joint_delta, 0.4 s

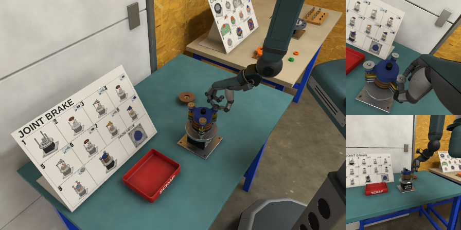R joints -64 47 132 -39 29, 229 424 154, -21 24 -95, 75 66 0, 11, tips 17 28 107, 18 64 108, 6 44 74. Torso joints 811. Base. Camera -464 642 790, 73 -7 -69, -10 -100 0

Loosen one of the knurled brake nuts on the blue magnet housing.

R495489488542415489t502516491i504481488m500500497 B500500500
